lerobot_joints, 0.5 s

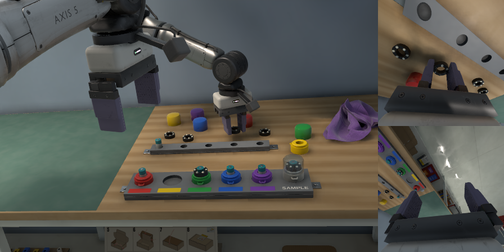R joints 79 11 -83 101 80 -97 89, 446 50 292, 0 0 -100, 0 -100 0, 94. L joints 22 63 -43 81 67 -69 -42, 431 540 35, 0 0 -100, -78 -62 0, 30. Torso joints 461. Base. Camera 772 -411 500, -41 82 -41, 91 40 -11
{"right_j1.pos": 78.8, "right_j2.pos": 10.7, "right_j3.pos": -82.6, "right_j4.pos": 100.6, "right_j5.pos": 80.1, "right_j6.pos": -97.1, "right_j7.pos": 88.6, "right_grip.pos": 100, "left_j1.pos": 21.7, "left_j2.pos": 63.4, "left_j3.pos": -42.6, "left_j4.pos": 80.6, "left_j5.pos": 67.0, "left_j6.pos": -69.2, "left_j7.pos": -42.2, "left_grip.pos": 32, "t1.pos": 461.1, "forward.pos": 0.0, "left.pos": 0.0, "turn_left.pos": 0.0}

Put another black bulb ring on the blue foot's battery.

{"right_j1.pos": 78.8, "right_j2.pos": 10.7, "right_j3.pos": -82.6, "right_j4.pos": 100.6, "right_j5.pos": 80.1, "right_j6.pos": -97.1, "right_j7.pos": 88.6, "right_grip.pos": 100, "left_j1.pos": 27.3, "left_j2.pos": 59.1, "left_j3.pos": -43.3, "left_j4.pos": 92.9, "left_j5.pos": 61.8, "left_j6.pos": -80.8, "left_j7.pos": -24.6, "left_grip.pos": 29, "t1.pos": 461.0, "forward.pos": 0.0, "left.pos": 0.0, "turn_left.pos": 0.0}
